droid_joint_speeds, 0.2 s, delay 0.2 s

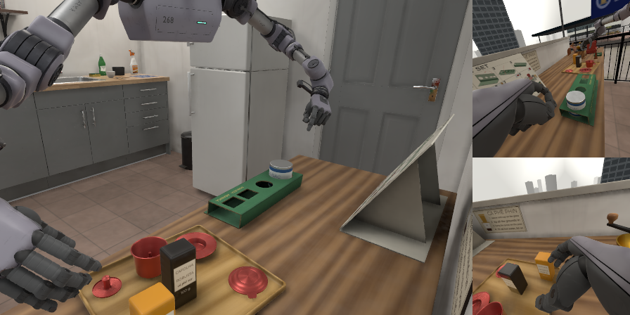R joints 33 42 42 88 -73 -28, 541 -507 159, -1 67 -74, 100 2 0, 64, tips 15 7 125, 24 86 126, 5 87 125, -14 86 122, -36 87 110. L joints -30 70 116 109 -36 -35, 330 331 167, -13 -43 -89, -80 57 -16, 0, tips 33 -78 95, 26 -111 121, 5 -40 64, -11 -38 59, -27 -36 55. Torso joints 573. Base. Camera 943 -590 435, -68 65 -34, 68 73 3

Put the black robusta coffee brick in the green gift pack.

[-0.41, -0.09, 0.78, -0.09, 0.28, 0.54, 0.33, 0.000, 0.000, 0.000, 0.000, 0.000, 0.000, 0.000, 0.000, 0.000, 0.000, 0.000, 0.000, 0.000, 0.000, 0.000, 0.00, -0.01, 0.00, -0.01, 0.00, 0.00, 1.00, 0.000, 0.000, 0.000, 0.000, 0.000, 0.000, 0.000, 0.000, 0.000, 0.000, 0.000, 0.000, 0.000, 0.000, 0.000, 0.000, 0.000, 0.000, 0.00]
